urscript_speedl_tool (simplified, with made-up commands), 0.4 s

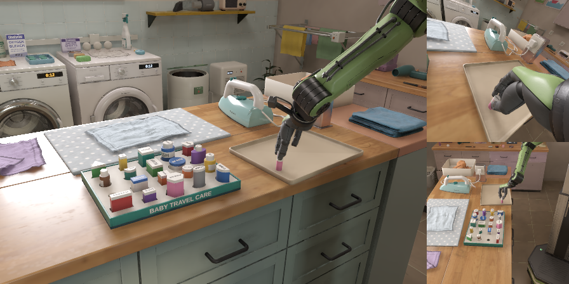R 190 411 907, -20 98 3, 19 1 98, 10, tips 15 33 124, 24 58 126, 6 59 126, -10 40 66. Base. Camera 467, 1 39 92, 100 -2 0

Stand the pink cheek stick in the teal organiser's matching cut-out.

speedl(in_tool([0.007, 0.000, -0.035, -0.03, 0.03, -0.03]), a=5)
rq_move(255)
set_thumb([0.000, 0.001, -0.002])
set_index([-0.001, -0.002, -0.001])
set_middle([0.000, -0.003, 0.000])
set_ring([0.000, 0.000, -0.009])
set_base([0.000, 0.000, 0.000])
